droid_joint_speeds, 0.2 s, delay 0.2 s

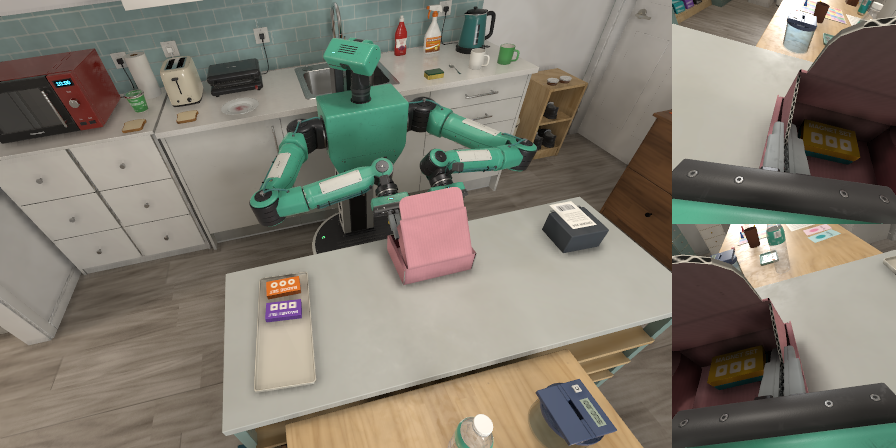R joints 87 27 -80 118 -151 97 87, 634 -56 115, 88 -3 -47, -7 -100 -5, 2. L joints 81 38 -74 123 -152 92 80, 637 130 110, 88 2 -48, 5 -100 5, 2. Torso joints 457. Base. Camera 1289 -340 842, -72 11 -69, 23 97 -8

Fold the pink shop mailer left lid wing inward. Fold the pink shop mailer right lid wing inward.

[0.12, 0.01, -0.16, 0.01, 0.01, -0.04, 0.12, 0.69, -0.02, 0.01, -0.02, 0.02, -0.07, -0.02, 0.00, 1.00, -0.001, 0.000, 0.000, 0.00]
